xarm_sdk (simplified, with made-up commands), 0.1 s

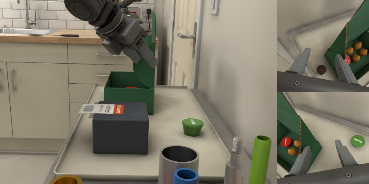R 683 -89 1016, 50 54 -67, 73 -68 0, 53. L 643 233 1014, 62 -40 -67, -54 -84 0, 55. Base. Camera 754 -841 1147, -11 96 -27, 99 12 3
right.set_servo_cartesian([682.9, -89.0, 1016.0, 179.9, -47.7, 47.1])
right.set_gripper_position(413)
left.set_servo_cartesian([643.2, 232.8, 1014.4, -179.9, -47.6, -32.8])
left.set_gripper_position(422)
base.move(0.0, 0.0, 0.0)

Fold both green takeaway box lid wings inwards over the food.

right.set_servo_cartesian([683.0, -72.7, 1015.4, 179.9, -50.6, 59.0])
right.set_gripper_position(414)
left.set_servo_cartesian([647.4, 217.4, 1013.8, -180.0, -50.4, -44.6])
left.set_gripper_position(423)
base.move(-0.1, 0.0, 0.0)
